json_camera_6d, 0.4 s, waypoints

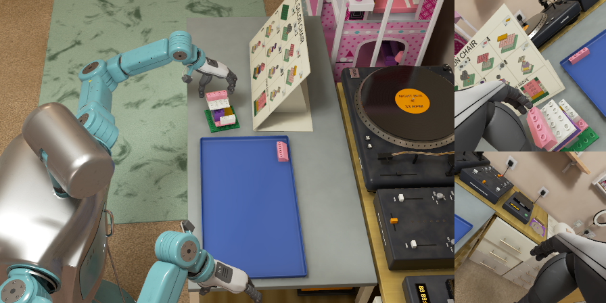R 5 316 1350, -2 63 78, 98 15 -10, 96, tips 15 -12 123, 21 106 124, 4 106 125. L -34 -187 1925, -2 63 78, -97 19 -18, 77, tips 15 -1 125, 21 -93 126, 4 -93 125. Base. Camera 1500, 2 -63 -78
{"right": {"position": [0.005, 0.316, 1.350], "rotation": [0.181, -0.765, 0.619, 0.983, 0.151, -0.100], "gripper": 0.096, "thumb": [0.015, -0.012, 0.123], "index": [0.021, 0.106, 0.124], "middle": [0.004, 0.106, 0.125]}, "left": {"position": [-0.034, -0.187, 1.925], "rotation": [0.259, 0.753, -0.605, -0.966, 0.188, -0.180], "gripper": 0.077, "thumb": [0.015, -0.001, 0.125], "index": [0.021, -0.093, 0.126], "middle": [0.004, -0.093, 0.125]}, "base": [0.000, 0.000, 0.000]}

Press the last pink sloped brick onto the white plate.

{"right": {"position": [0.005, 0.317, 1.350], "rotation": [0.181, -0.765, 0.619, 0.983, 0.152, -0.100], "gripper": 0.096, "thumb": [0.015, -0.012, 0.123], "index": [0.021, 0.106, 0.124], "middle": [0.004, 0.106, 0.125]}, "left": {"position": [-0.026, -0.183, 1.892], "rotation": [0.354, 0.729, -0.586, -0.935, 0.263, -0.238], "gripper": 0.076, "thumb": [0.015, -0.001, 0.125], "index": [0.021, -0.092, 0.125], "middle": [0.004, -0.093, 0.125]}, "base": [0.000, 0.000, 0.000]}
